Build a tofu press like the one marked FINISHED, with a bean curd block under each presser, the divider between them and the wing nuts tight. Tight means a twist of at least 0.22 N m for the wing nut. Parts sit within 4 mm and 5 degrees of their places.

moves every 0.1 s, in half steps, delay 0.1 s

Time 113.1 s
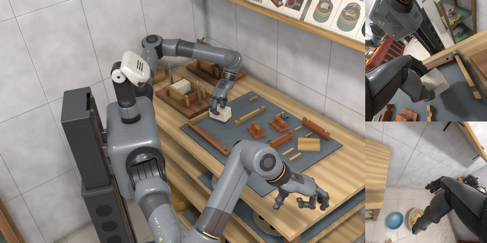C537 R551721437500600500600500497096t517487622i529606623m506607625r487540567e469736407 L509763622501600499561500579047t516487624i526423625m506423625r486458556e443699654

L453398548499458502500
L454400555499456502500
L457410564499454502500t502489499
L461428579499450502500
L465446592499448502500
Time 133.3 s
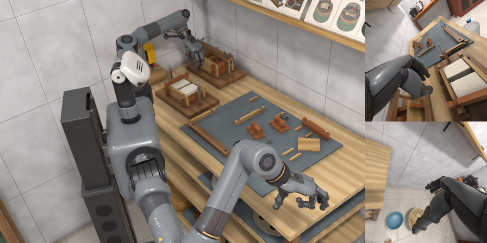C537 R551721437500600500600500497096t517487622i529606623m506607625r487540567e469736407 L490748697503600498430503571024t516473624i525433625m506433625r487460567e417696652

L595492426502470501500
L591498414503470499500
L589502409501470498500
L590502407501468498500
L590504407501468498500
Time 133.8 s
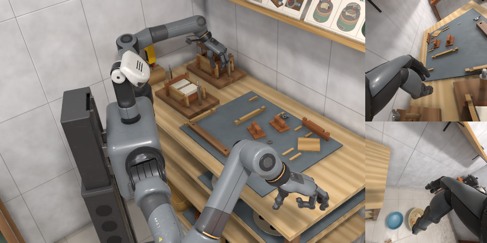C537 R551721437500600500600500497096t517487622i529606623m506607625r487540567e469736407 L516746678502600499412502548024t516474624i525432625m506433625r487460567e418695652

L590502407501470498500
L590502407501470498500
L590504407501470498500
L588504406501470498500e565494500
L588504406501470498500e578490495
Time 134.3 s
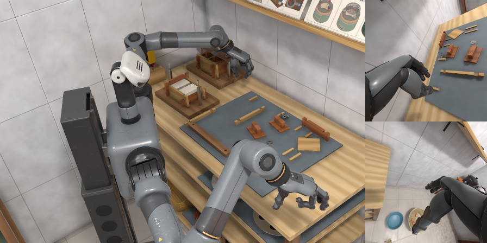C537 R551721437500600500600500497096t517487622i529606623m506607625r487540567e469736407 L541746653502600500402502521024t516474624i525432625m506433625r487460567e429695653

L590500407503470499500e587490488
L590504407502468501500
L592502408501468498500
L590506411501470498500
L589512413503470499500
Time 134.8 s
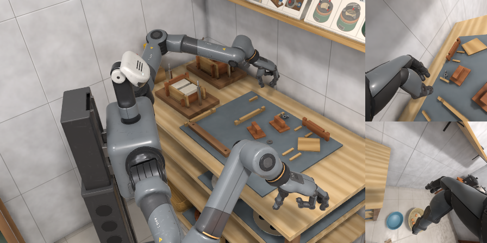C537 R551721437500600500600500497096t517487622i529606623m506607625r487540567e469736407 L567746629501600501400501492024t516474624i525432625m506433625r487460567e454693649

L589522413503470499500
L591532420503470499500e606514426
L590546427501470498500e602520414
L588554432501472498500
L575558442503476499500
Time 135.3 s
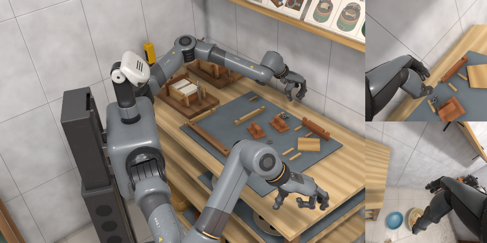C537 R551721437500600500600500497096t517487622i529606623m506607625r487540567e469736407 L592753607501600501407501464024t516474624i525432625m506433625r487460567e483696631

L559558457503482499500
L539548473503488499500
L518534488503494499500
L505518498501498498500
L502508501
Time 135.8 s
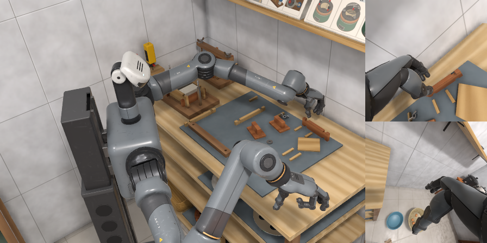C537 R551721437500600500600500497096t517487622i529606623m506607625r487540567e469736407 L606766596500600502413501451024t516474624i525432625m506433625r487460567e498707613

hold
L500502500
hold
hold
hold
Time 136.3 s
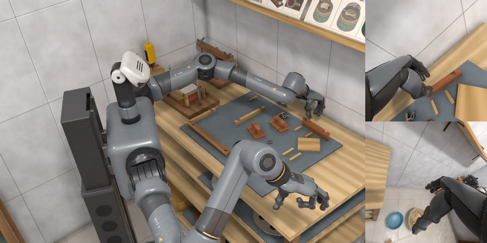C537 R551721437500600500600500497096t517487622i529606623m506607625r487540567e469736407 L606767596501600502413501450024t516474624i525432625m506433625r487460567e498707613

hold
L500508500500498500500
L500518500
L499530502
L499538502
L500542500498498499500e502514496
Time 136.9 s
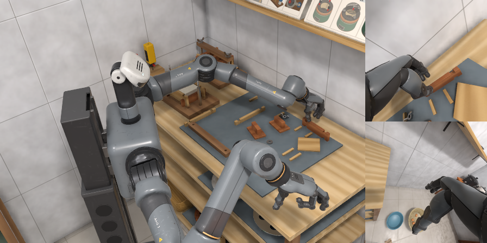C537 R551721437500600500600500497096t517487622i529606623m506607625r487540567e469736407 L606772596500600502414501450024t516474624i525432625m506433625r487460567e499709613

L500538500
L500528500
L498516499
L498506499
hold
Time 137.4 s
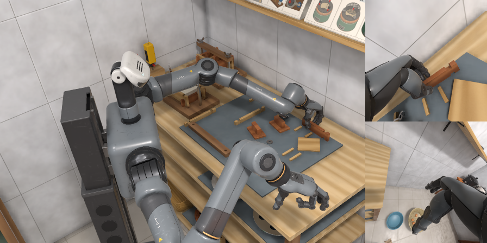C537 R551721437500600500600500497096t517487622i529606623m506607625r487540567e469736407 L606780596501600501414501449024t516474624i525432625m506433625r487460567e499713612

hold
Lt500496500i500503500m500503500
Lt500494500i500505500m500506500
hold
Lt500495500i500505500m500506500
Lt500495500i500505500m500506500
